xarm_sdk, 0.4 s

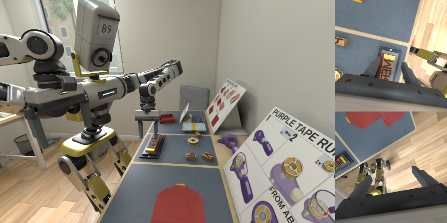R 263 -309 262, 0 0 -100, 0 -100 0, 110. L 308 4 98, 7 -23 -97, -96 -27 0, 58. Base. Camera 658 -536 437, -39 86 -33, 91 40 -4
right.set_servo_cartesian([263.0, -309.2, 261.7, 180.0, 0.0, 0.0])
right.set_gripper_position(850)
left.set_servo_cartesian([308.2, 3.7, 98.3, -180.0, -14.1, -74.3])
left.set_gripper_position(449)
base.move(0.0, 0.0, 0.0)

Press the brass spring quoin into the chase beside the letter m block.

right.set_servo_cartesian([262.9, -309.2, 261.5, 180.0, 0.0, 0.0])
left.set_servo_cartesian([278.9, 35.1, 169.1, -179.9, -2.0, -74.2])
